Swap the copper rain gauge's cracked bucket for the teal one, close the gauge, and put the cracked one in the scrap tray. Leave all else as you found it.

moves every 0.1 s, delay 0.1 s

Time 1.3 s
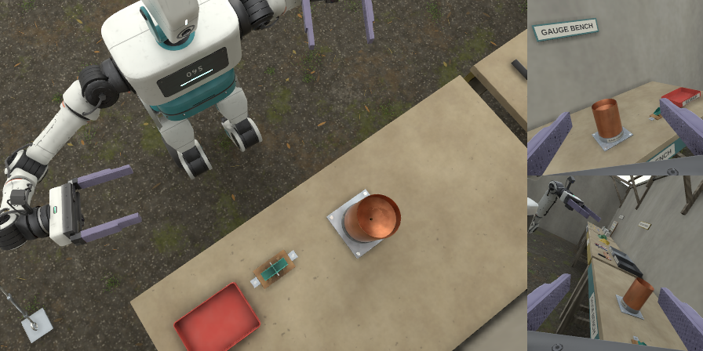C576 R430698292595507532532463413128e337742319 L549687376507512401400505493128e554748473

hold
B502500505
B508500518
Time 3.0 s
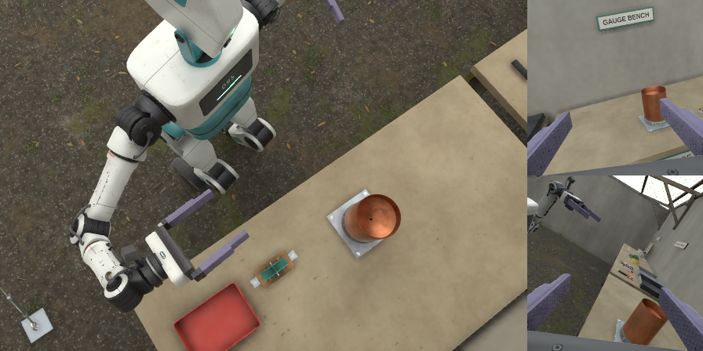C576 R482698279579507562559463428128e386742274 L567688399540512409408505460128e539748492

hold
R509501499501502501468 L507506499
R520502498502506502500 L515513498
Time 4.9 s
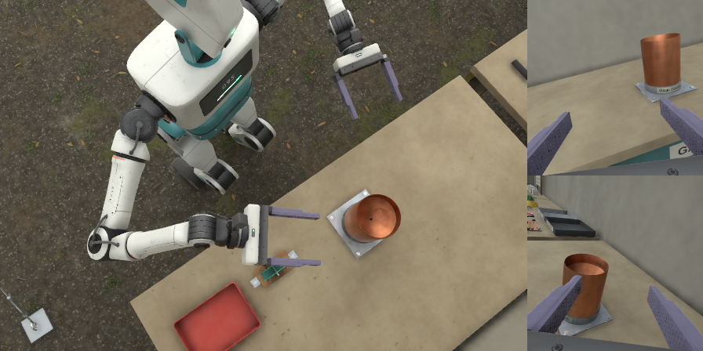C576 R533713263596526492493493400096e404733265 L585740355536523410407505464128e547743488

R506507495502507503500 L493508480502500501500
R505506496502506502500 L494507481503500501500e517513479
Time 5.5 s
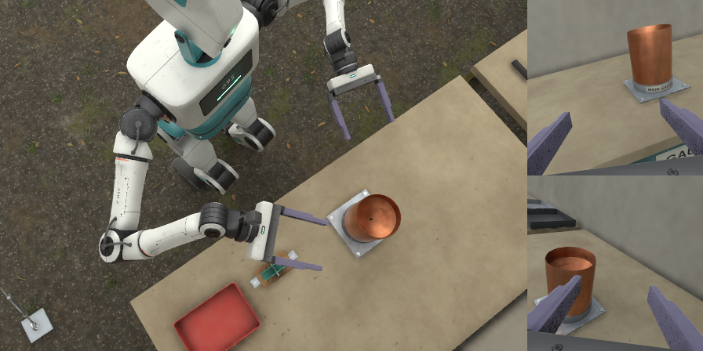C576 R537718260592532478478497402096e411734264 L580745342535528411406505465128e558750474

R504514493504514505500 L483507457505502502500
R502517494504516505500 L482503451506502503500
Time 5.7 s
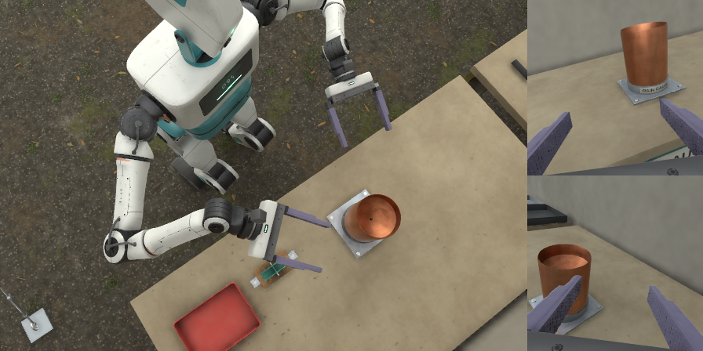C576 R538720259589535472471498404096e414734263 L577747335534531411406504466128e561757463

R500516495504516505500 L482498451507502504500e519503428
R498516496504515506500 L485492452508503504500
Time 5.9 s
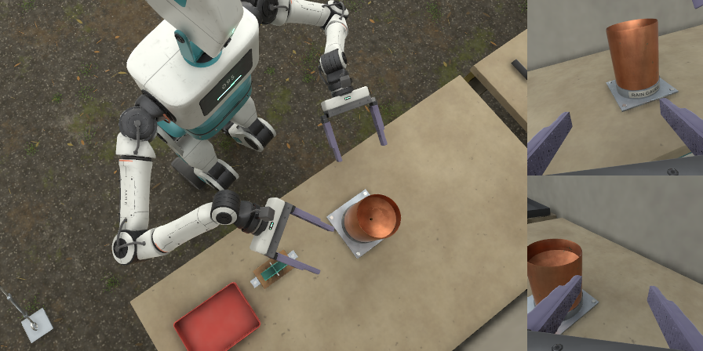C576 R538724258584540463459500409096e419734263 L573748324531536412405504468128e564762447

R496517498505515506500 L490486454509503504500
R494516500505515505500 L495478457510503504500
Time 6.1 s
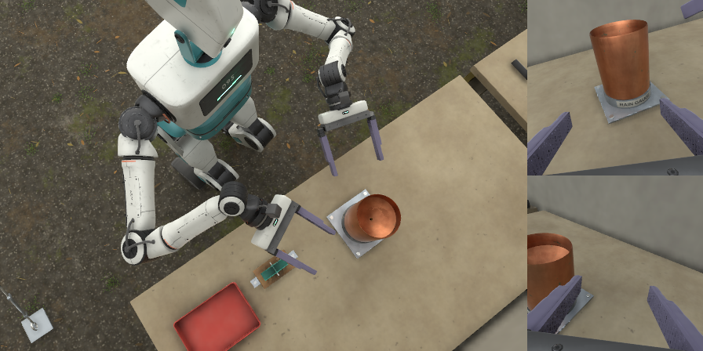C576 R538727257577545455449501414096e425734263 L569746313529542414405503470128e568760431

R493516501504515506500 L501471462510504504500
R491516503504515506500 L507468471509503505500
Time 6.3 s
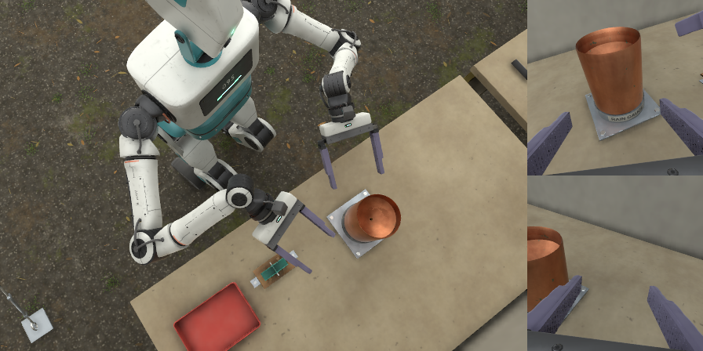C576 R536731257570549448439502421096e430734264 L568742303526550417404503472128e570754416

R490516506505515505500e521490503 L511469480507502504500
R490515507504514505500e518485502 L510475488504502503500
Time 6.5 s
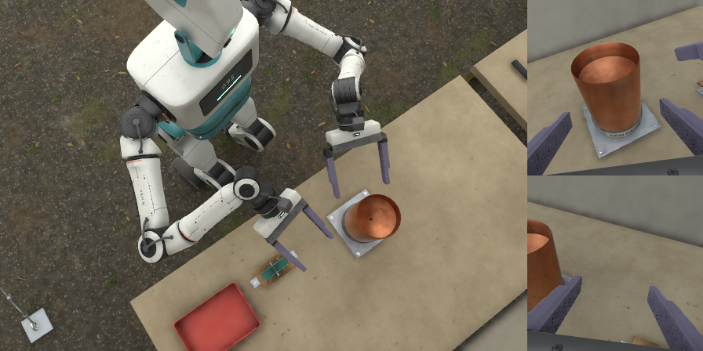C576 R534734257561554442430502428096e436734265 L569735296522557421403501475128e570745405

R491511507503512505500e516486502 L508484494502501502500
R493509506503509504500e512488502 L505492498
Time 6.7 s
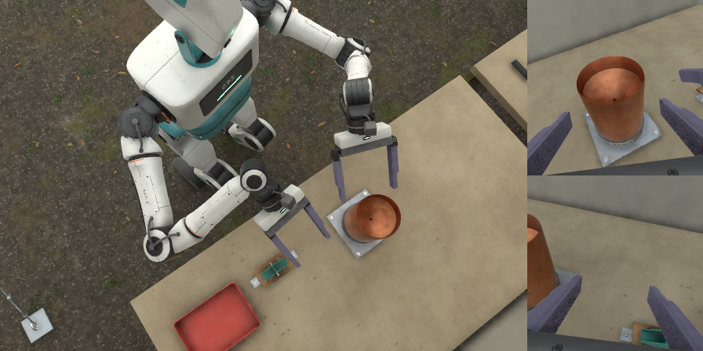C576 R532738259552558437422501437096e440731265 L571729293519561423403500477128e570738400

R495506503502506502500e506492501 L501497499500500500500
R498503502501503501500
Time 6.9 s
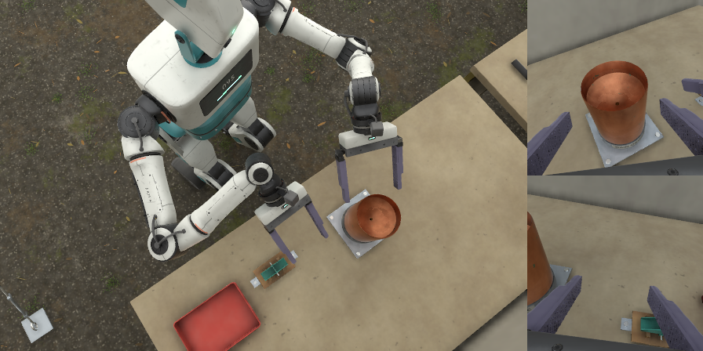C576 R531740260546561435418500443096e443728265 L572727293518562423403500477128e570736399

hold
R500500500
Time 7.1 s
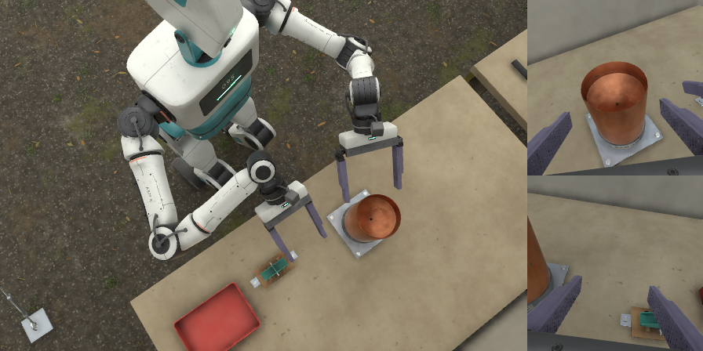C576 R530740261543562434416500445096e443727265 L572727293518562423403500477128e570736399

hold
L501501499
